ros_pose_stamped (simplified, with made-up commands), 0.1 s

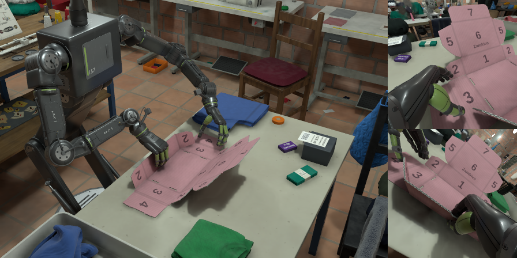R 391 -20 23, 9 7 -99, 99 6 10, 0, tips 14 39 123, 19 51 125, 4 51 123, -13 49 121, -28 50 109. L 497 192 45, -7 -55 -83, -99 12 0, 84, tips 16 2 124, 21 -97 126, 4 -96 126, -13 -98 121, -28 -98 106. Base. Camera 1169 -1151 1059, -41 73 -54, 87 50 2
right_pose: {position: {x: 0.3906, y: -0.0195, z: 0.0228}, orientation: {x: 0.683, y: 0.728, z: 0.058, w: 0.010}}
right_gripper: {position: 0.0000}
right_thumb: {thumb_x: 0.0144, thumb_y: 0.0386, thumb_z: 0.1233}
right_index: {index_x: 0.0188, index_y: 0.0511, index_z: 0.1247}
right_middle: {middle_x: 0.0037, middle_y: 0.0507, middle_z: 0.1232}
right_ring: {ring_x: -0.0125, ring_y: 0.0494, ring_z: 0.1210}
right_little: {little_x: -0.0279, little_y: 0.0499, little_z: 0.1094}
left_pose: {position: {x: 0.4967, y: 0.1919, z: 0.0450}, orientation: {x: 0.634, y: -0.718, z: 0.190, w: 0.216}}
left_gripper: {position: 0.0838}
left_thumb: {thumb_x: 0.0158, thumb_y: 0.0022, thumb_z: 0.1243}
left_index: {index_x: 0.0212, index_y: -0.0967, index_z: 0.1256}
left_middle: {middle_x: 0.0043, middle_y: -0.0965, middle_z: 0.1257}
left_ring: {ring_x: -0.0128, ring_y: -0.0975, ring_z: 0.1212}
left_little: {little_x: -0.0280, little_y: -0.0977, little_z: 0.1058}
base: {forward: 0.0000, left: 0.0000, turn_left: 0.000}

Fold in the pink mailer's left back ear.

right_pose: {position: {x: 0.3880, y: -0.0205, z: 0.0077}, orientation: {x: 0.684, y: 0.728, z: 0.049, w: 0.005}}
right_thumb: {thumb_x: 0.0184, thumb_y: 0.0648, thumb_z: 0.1115}
right_index: {index_x: 0.0195, index_y: 0.0373, index_z: 0.1187}
right_middle: {middle_x: 0.0045, middle_y: 0.0457, middle_z: 0.1216}
right_ring: {ring_x: -0.0120, ring_y: 0.0466, ring_z: 0.1200}
right_little: {little_x: -0.0278, little_y: 0.0499, little_z: 0.1094}
left_pose: {position: {x: 0.5382, y: 0.2220, z: 0.0419}, orientation: {x: 0.606, y: -0.742, z: 0.181, w: 0.220}}
left_gripper: {position: 0.0848}
left_thumb: {thumb_x: 0.0152, thumb_y: 0.0033, thumb_z: 0.1243}
left_index: {index_x: 0.0213, index_y: -0.0960, index_z: 0.1255}
left_middle: {middle_x: 0.0043, middle_y: -0.0967, middle_z: 0.1258}
left_little: {little_x: -0.0281, little_y: -0.0980, little_z: 0.1058}
